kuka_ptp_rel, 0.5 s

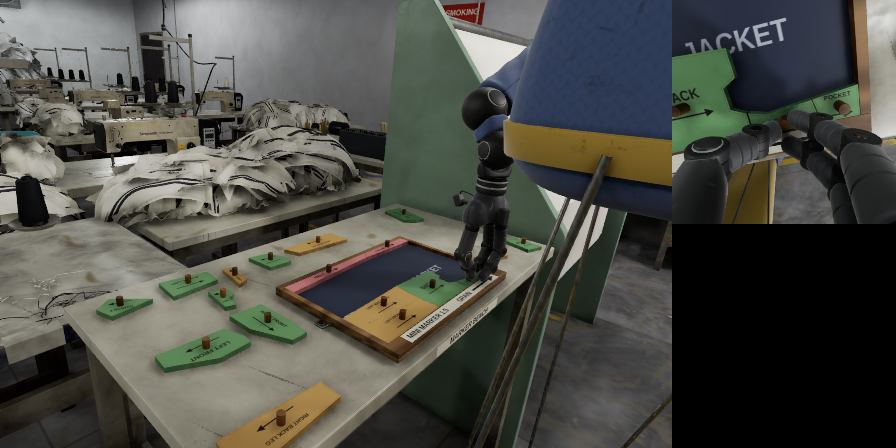R joints 71 66 -122 137 -57 -40 -101, 330 -342 43, 0 0 -100, -32 -95 0, 2, tips 0 -14 177, 15 13 179, -15 8 177. Torso joints 901. Base. Camera 47 505 427, 59 -73 -33, -76 -64 5

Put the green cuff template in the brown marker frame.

GRIP(13.1)
SET_thumb({thumb_x 0.0, thumb_y -4.7, thumb_z -0.6})
SET_index({index_x 0.0, index_y 5.5, index_z -0.5})
SET_middle({middle_x 0.0, middle_y 8.4, middle_z 0.1})
